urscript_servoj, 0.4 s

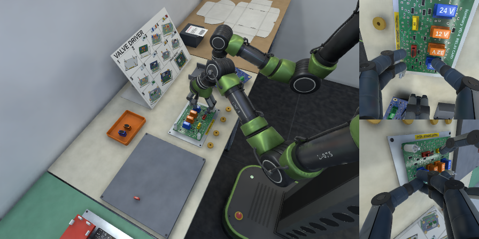R joints -3 7 104 0 -111 -86, 498 -107 71, 0 64 -77, 0 77 64, 0, tips 0 -2 141, 12 4 146, -12 4 146. L joints -34 9 102 -20 -80 -148, 492 -19 65, -6 1 -100, 100 -1 -6, 39, tips 0 29 145, 12 -28 147, -12 -28 146. Torso joints 698. Base. Camera 283 507 766, 30 -50 -81, -88 -46 -5
servoj([-0.0597, 0.1210, 1.8117, 0.0008, -1.9304, -1.5057]) # right
rq_move(255) # right
set_thumb([0.000, -0.002, 0.141]) # right
set_index([0.012, 0.004, 0.146]) # right
set_middle([-0.012, 0.004, 0.146]) # right
servoj([-0.5975, 0.1500, 1.7875, -0.3489, -1.3957, -2.5871]) # left
rq_move(175) # left
set_thumb([0.000, 0.029, 0.145]) # left
set_index([0.012, -0.028, 0.147]) # left
set_middle([-0.012, -0.028, 0.146]) # left
set_torso([0.698])
set_base([0.000, 0.000, 0.0000])

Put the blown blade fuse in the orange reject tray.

servoj([-0.0598, 0.1218, 1.8102, 0.0006, -1.9298, -1.5055]) # right
set_thumb([0.000, -0.005, 0.143]) # right
set_index([0.012, 0.006, 0.147]) # right
set_middle([-0.012, 0.004, 0.147]) # right
servoj([-0.6154, 0.1360, 1.8110, -0.3468, -1.4262, -2.5760]) # left
set_thumb([0.000, 0.028, 0.145]) # left
set_middle([-0.012, -0.029, 0.146]) # left
